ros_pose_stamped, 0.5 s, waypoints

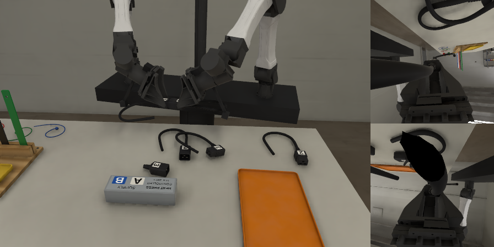R 361 -36 122, 1 89 -46, -100 1 0, 32. L 361 27 126, -1 -89 -46, 100 0 -1, 34. Camera 1193 266 539, -84 -23 -49, -26 97 -1
right_pose: {position: {x: 0.3605, y: -0.0359, z: 0.1223}, orientation: {x: -0.601, y: 0.608, z: 0.365, w: 0.369}}
right_gripper: {position: 0.0322}
left_pose: {position: {x: 0.3612, y: 0.0270, z: 0.1264}, orientation: {x: 0.603, y: 0.604, z: -0.372, w: 0.366}}
left_gripper: {position: 0.0342}

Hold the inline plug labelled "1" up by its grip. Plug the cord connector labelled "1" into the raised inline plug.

right_pose: {position: {x: 0.3574, y: -0.0347, z: 0.1181}, orientation: {x: -0.602, y: 0.611, z: 0.365, w: 0.362}}
right_gripper: {position: 0.0220}
left_pose: {position: {x: 0.3581, y: 0.0273, z: 0.1224}, orientation: {x: 0.606, y: 0.606, z: -0.371, w: 0.358}}
left_gripper: {position: 0.0241}
